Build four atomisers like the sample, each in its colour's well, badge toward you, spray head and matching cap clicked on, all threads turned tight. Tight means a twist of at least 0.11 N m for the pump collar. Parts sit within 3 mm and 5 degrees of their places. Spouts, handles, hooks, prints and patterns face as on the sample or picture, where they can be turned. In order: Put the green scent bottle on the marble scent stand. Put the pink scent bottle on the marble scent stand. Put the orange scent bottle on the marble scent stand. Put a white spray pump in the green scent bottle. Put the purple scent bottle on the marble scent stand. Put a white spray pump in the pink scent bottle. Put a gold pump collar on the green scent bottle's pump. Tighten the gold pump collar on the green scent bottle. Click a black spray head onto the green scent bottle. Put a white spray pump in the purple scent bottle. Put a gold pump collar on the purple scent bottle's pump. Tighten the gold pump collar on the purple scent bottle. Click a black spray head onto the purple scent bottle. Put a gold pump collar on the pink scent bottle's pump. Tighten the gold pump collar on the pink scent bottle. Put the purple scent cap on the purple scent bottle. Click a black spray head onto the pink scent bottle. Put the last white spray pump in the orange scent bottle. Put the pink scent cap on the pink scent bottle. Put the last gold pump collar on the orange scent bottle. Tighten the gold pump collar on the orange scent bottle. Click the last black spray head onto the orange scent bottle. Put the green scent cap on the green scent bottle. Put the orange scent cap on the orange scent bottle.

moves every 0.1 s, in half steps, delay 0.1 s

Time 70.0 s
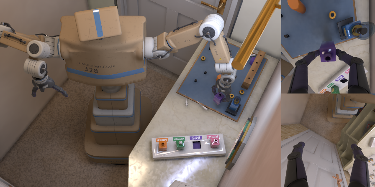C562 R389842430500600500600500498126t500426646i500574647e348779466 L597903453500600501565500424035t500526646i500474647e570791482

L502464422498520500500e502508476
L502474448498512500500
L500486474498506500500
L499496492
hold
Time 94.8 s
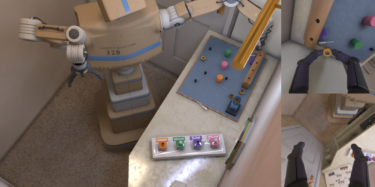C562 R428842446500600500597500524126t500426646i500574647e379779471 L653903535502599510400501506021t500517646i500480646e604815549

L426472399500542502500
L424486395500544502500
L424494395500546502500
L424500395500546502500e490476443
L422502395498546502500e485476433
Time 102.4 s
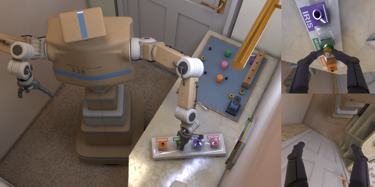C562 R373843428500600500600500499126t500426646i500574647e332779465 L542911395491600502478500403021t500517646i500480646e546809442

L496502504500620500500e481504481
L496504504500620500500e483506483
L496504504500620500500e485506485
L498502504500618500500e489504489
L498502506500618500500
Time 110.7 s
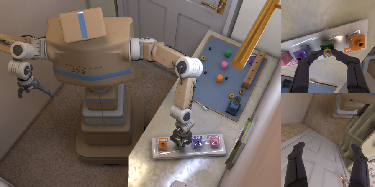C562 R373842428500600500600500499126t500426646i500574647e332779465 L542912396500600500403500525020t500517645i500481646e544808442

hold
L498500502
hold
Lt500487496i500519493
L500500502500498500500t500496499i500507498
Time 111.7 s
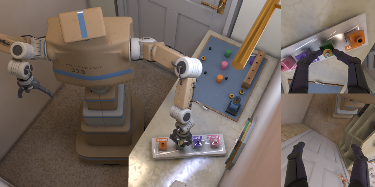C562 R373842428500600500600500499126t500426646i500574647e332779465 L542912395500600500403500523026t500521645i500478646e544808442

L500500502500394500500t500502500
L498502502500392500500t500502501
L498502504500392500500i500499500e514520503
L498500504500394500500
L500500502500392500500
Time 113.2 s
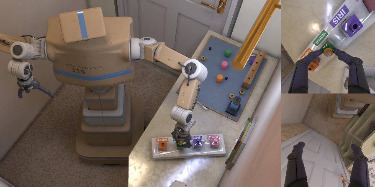C562 R373842428500600500600500499126t500426646i500574647e332779465 L542912395500600500576500435032t500525646i500476646e552818444

hold
hold
hold
L500500504500504500500t500495500i500504500
L500500504500506500500
Lt500495500i500504500
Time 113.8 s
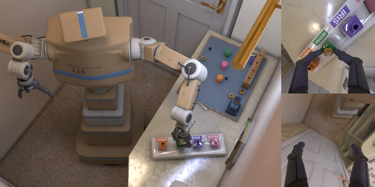C562 R373842428500600500600500499126t500426646i500574647e332779465 L542912396500600500576500434031t500524646i500476646e552818444

Lt500499500i500504500
Li500504500
L498502502500504500500i500504500
L498502502500528500500t500494498i500505498
L500502502500556500500t500486495i500515494
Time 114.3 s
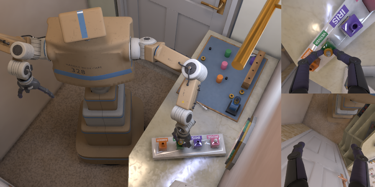C562 R373842428500600500600500499126t500426646i500574647e332779465 L542912396500600500572500431024t500521647i500481647e552818444

L500500502500580500500t500479492i500525489
L500500502500596500500t500480491i500527487
L498500504498604500500
L498500504498606500500t500481492i500528487
L500500502500604500500
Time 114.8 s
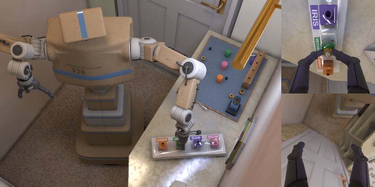C562 R373842428500600500600500499126t500426646i500574647e332779465 L542912396500600500500500400020t500518645i500481646e550814444

L500500502500606498500e485486493
L500500502500604498500
L498500502500606500500
L498500502500608500500
L498500502500604500500e492492497
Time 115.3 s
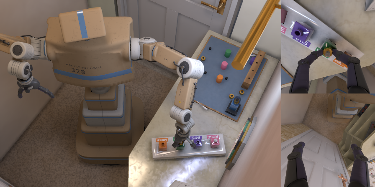C562 R373842428500600500600500499126t500426646i500574647e332778465 L542912396500600500417500444020t500518646i500482646e547810442

L500500502500588500500
L500500502500570500500
L500500502500540500500e498498500
hold
hold
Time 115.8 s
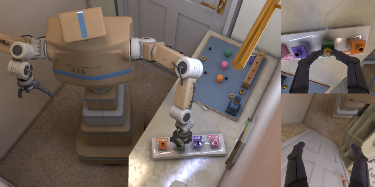C562 R373843428500600500600500499126t500426646i500574647e332778465 L542912396500600500400500501020t500518646i500482646e545809442

L498500502500500500500
L498500502500504500500
L500500502500518500500
L500500502500530500500
L498500502500524500500
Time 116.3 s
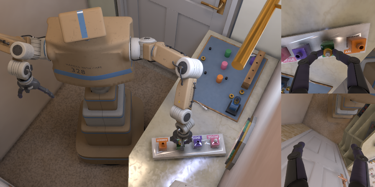C562 R373842428500600500600500499126t500426646i500574647e332778465 L542912396500600500400500510020t500518646i500482646e545809442

hold
hold
L500500502498518500500
L500500502498532500500
L498500502500526500500
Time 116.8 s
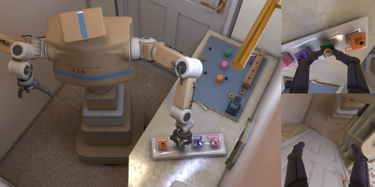C562 R373842428500600500600500499126t500426646i500574647e332778465 L542912396500600500403500525020t500518646i500482646e544808442

hold
hold
L500500502500518500500
L500500502500534500500
L500500502500526500500
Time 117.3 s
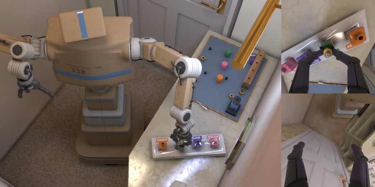C562 R373842428500600500600500499126t500426646i500574647e332778465 L542912396500600500408500539020t500518646i500482646e544807441

hold
hold
L498498502t500485494i500521491
L498494502t500495499i500508498
L500476504t500501500i500499500
L501460510t500503500i500497500
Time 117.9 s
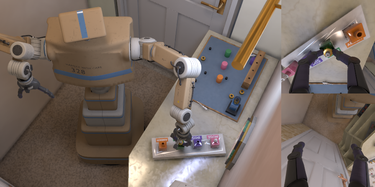C562 R373842428500600500600500499126t500426646i500574647e332778465 L542912396500600500411500546021t500519646i500481646e543807441

L506458528500494500500t500504499i500495499
L518468549500482500500t500507500i500494500
L532484582500466500500t500506500
L538500608500456500500
L541510617500448500500
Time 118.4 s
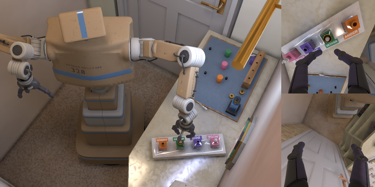C562 R373843428500600500600500499126t500426646i500574647e332778465 L546903406500600499406500534034t500526646i500475646e549800453

L543514621502440500500
L543514623502436500500i500499500
L543514621502434500500
L541514621502430500500
L543514625502426498500
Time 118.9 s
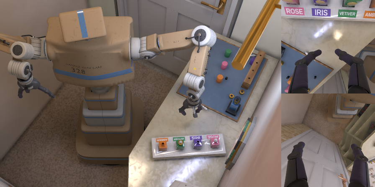C562 R373842428500600500600500499126t500426646i500574647e332779465 L557906437500600499402499481037t500527646i500474646e564804482

L543514623502426498500
L543512625502422500500
L543512623502422500500
L543512625502420500500
L543514625502420500500
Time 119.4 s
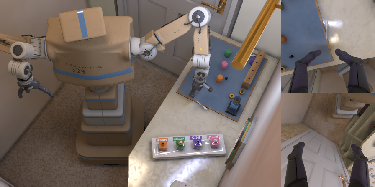C562 R373842428500600500600500499126t500426646i500574647e332779465 L568909469500600499437499422037t500527646i500474646e560800508

L543514621502424500500
L543512623502424500500
L541512623502424500500
L541512621502426500500
L543514623502428498500
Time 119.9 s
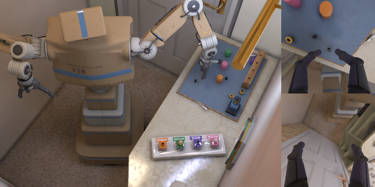C562 R373842428500600500600500499126t500426646i500574647e332779464 L580912502500600499504499400037t500527646i500474646e552800524

L541514619502432498500
L541512621500434500500e489532541
L541512621500440500500e496538534
L541514617502446500500e504544526
L538522608502452500500
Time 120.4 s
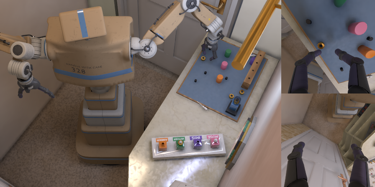C562 R373842428500600500600500499126t500426646i500574647e332779465 L592916534500600499563499422037t500527646i500474646e549808535

L533530594502460498500
L522534561502476498500
L512536531502486498500
L505524510
hold
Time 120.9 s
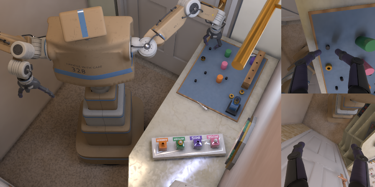C562 R373842429500600500600500499126t500426646i500574647e332779465 L599923555500600498584499445037t500527646i500474646e553822539

L498502498502500500500
hold
hold
L500500500
hold
L498502500t500495500i500505500
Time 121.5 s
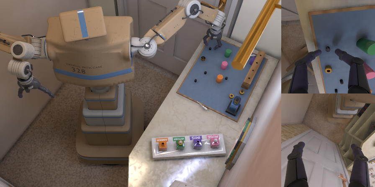C562 R373842428500600500600500499126t500426646i500574647e332779465 L599924555500600500584500446037t500527646i500474646e553823539

L498506500
L498514500t500495500
L498520500t500495500i500505500
L498520500t500495500i500505500
L498516500t500495500
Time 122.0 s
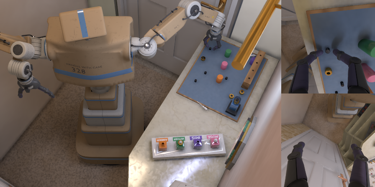C562 R373842428500600500600500499126t500426646i500574647e332779465 L599927555500600500584500446025t500520646i500479646e554825539

L498510500t500495500i500505500
Lt500495500i500505500
Lt500495500
Lt500495500i500505500
Lt500499500i500501500
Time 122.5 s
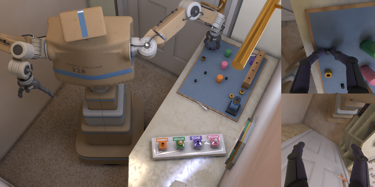C562 R373842428500600500600500499126t500426646i500574647e332779465 L599929555500600500584500446012t500514646i500485647e554826539

Lt500496498i500506498
L496490500t500493496i500511495
L496468496t500491496i500513494
L488452475
L475450438500496500500
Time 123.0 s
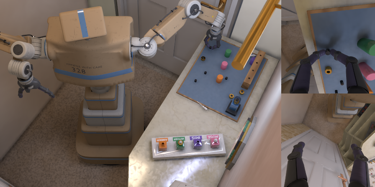C562 R373842429500600500600500499126t500426646i500574647e332779465 L599924554500600500584500446009t500512646i500487646e553823539

L465456406500494500500
L456470387500492500500
L453478377498490500500e485464493
L455482377498490502500e495476488
L455482379498490502500e505480482
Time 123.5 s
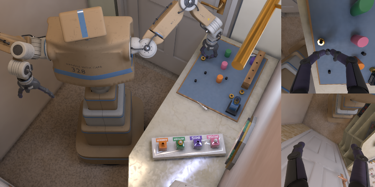C562 R373842428500600500600500499126t500426646i500574647e332779465 L589915527501600500587499451009t500512646i500487646e548809538

L453484379498490502500e512484475
L451482375498490500500e520488466
L453482375498488500500e527492458
L453482377498488502500e534496449
L453482379498488502500e538500441
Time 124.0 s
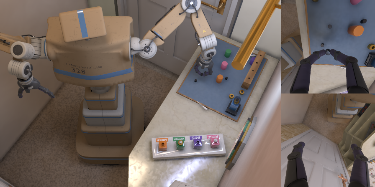C562 R373842428500600500600500499126t500426646i500574647e332779465 L577910493501600500592499460009t500512646i500487646e552805530

L453482379500488500500e543510433
L453482379500486500500e544516423
L453482377498486500500
L453482377498488500500
L455482383498488500500e533532403
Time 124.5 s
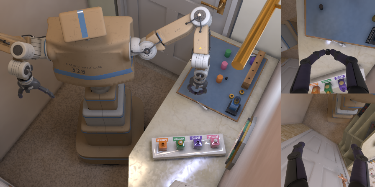C562 R373842428500600500600500499126t500426646i500574647e332779465 L565904461501600501596500471009t500512646i500487646e564808510

L460484395498490500500e521526404
L463484404498492500500e511522409
L465484408496492500500e498502414
L468486414496492500500e480476415
L468486414498494500500
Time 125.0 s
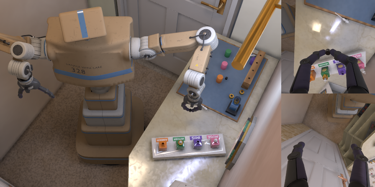C562 R373842428500600500600500499126t500426646i500574647e332778465 L556900434500600501598500480009t500512646i500487646e569814484

L461484401498494500500
L456482387498492500500
L451486379498492500500
L454494387496494500500
L464512412
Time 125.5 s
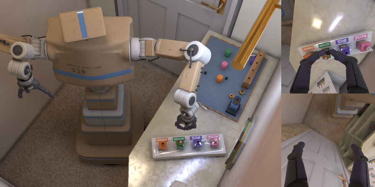C562 R373843428500600500600500499126t500426646i500574647e332778465 L545897406501600502599499487009t500512646i500487646e555804457

L480528451
L492524478
hold
L500500500498500500500
hold
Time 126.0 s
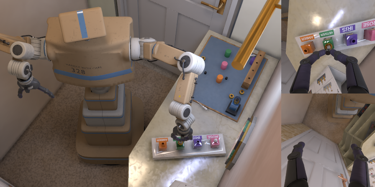C562 R373842428500600500600500499126t500426646i500574647e332778465 L542901395501600500599500488009t500512646i500487646e547806446

Lt500490496i500514494
L500502504498504500500t500485493i500522490
L502504506498506502500t500484492i500524488
L502506506498506502500
L502506504500506500500
L500510502
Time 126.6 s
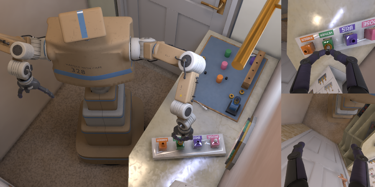C562 R373842428500600500600500499126t500426646i500574647e332778465 L542901396499600499599501485008t500512645i500487646e548807447

L498512502
L498510502
L500508502
L500508502
L498510502
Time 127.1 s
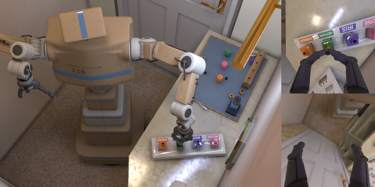C562 R373842428500600500600500499126t500426646i500574647e332778465 L542904396500600500599500483008t500512645i500487646e548808446

L498510502
L498512502
hold
hold
L498506504
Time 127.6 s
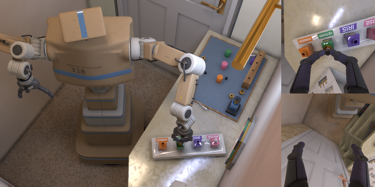C562 R373842428500600500600500499126t500426646i500574647e332778465 L542905396500600499599500483008t500512645i500487646e548809445

hold
Lt500482492i500527487
L498508502t500478488i500533481
L498510502t500477488i500534480
L498512502
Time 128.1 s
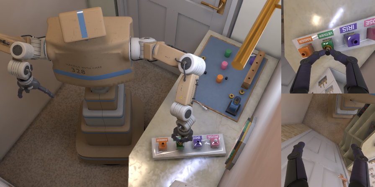C562 R373842428500600500600500499126t500426646i500574647e332779465 L542905396500600499599500483008t500511645i500487645e548809445

L498516504
hold
hold
L498506504
L498500504
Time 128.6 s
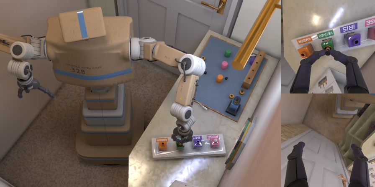C562 R373842428500600500600500499126t500426646i500574647e332779465 L542906396500600499599500483007t500511645i500488645e548809445

L498498504
hold
hold
hold
L500498502t500487494i500520491
